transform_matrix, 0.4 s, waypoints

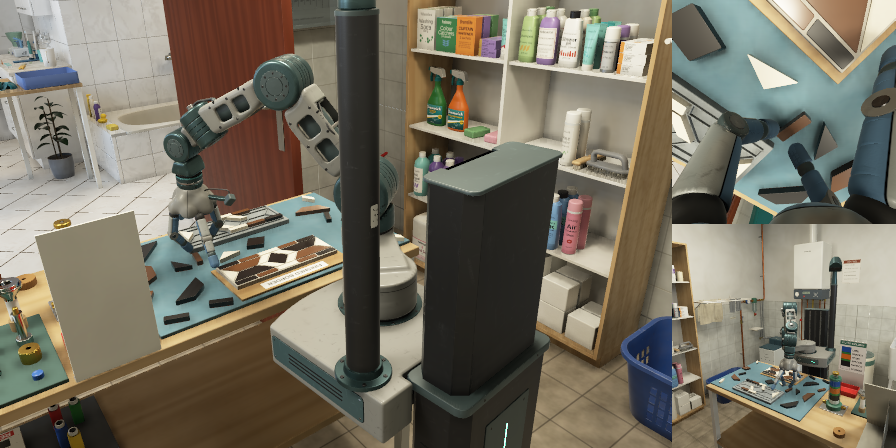R 587 88 903, 11 -3 -99, 21 98 0, 22, tips 0 -21 157, 124 0 139, 0 21 158, -124 0 138. Base. Camera -562 653 1510, 68 -60 -42, -67 -74 -3
matrix: -0.973 0.206 0.108 0.587 0.204 0.979 -0.026 0.088 -0.111 -0.003 -0.994 0.903; gripper: 0.022; thumb: 0.000 -0.021 0.157; index: 0.124 0.000 0.139; middle: 0.000 0.021 0.158; ring: -0.124 0.000 0.138
base: 0.000 0.000 0.000

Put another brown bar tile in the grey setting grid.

matrix: -0.961 0.257 0.106 0.582 0.255 0.967 -0.032 0.096 -0.111 -0.003 -0.994 0.893; gripper: 0.023; index: 0.123 0.000 0.139
